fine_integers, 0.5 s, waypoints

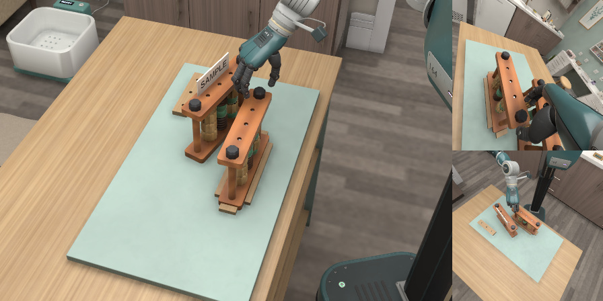R 397 -228 202, 0 -1 -100, 96 28 0, 54, tips 15 14 125, 23 83 126, 6 83 125, -10 40 66, -22 39 60. Base. Camera 671 771 1064, -13 -68 -72, -98 20 0
39664,-22774,20212,18797,25141,-91,5397,1468,1401,12464,2339,8296,12583,590,8301,12547,-995,4024,6585,-2173,3948,5965,0,0,0

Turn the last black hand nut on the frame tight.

39734,-22791,19416,17999,25648,-39,3919,1480,2010,12455,2335,7273,12564,587,7305,12524,-995,4024,6685,-2073,3948,5965,-3,2,0
